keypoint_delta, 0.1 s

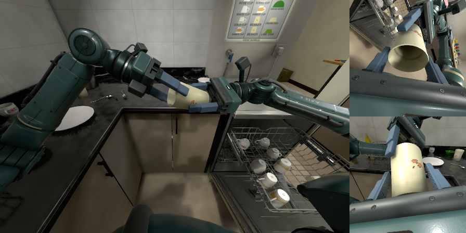R 43 156 296, -99 3 -13, -14 -23 96, 74. L 3 145 285, 85 53 2, 43 -66 -62, 73. Base. Head -14 37. Camera 1226, 0 60 80, 100 0 0

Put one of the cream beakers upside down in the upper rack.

R500500500499499504500501496 L500500500498503503503496496 B500500500 E501500
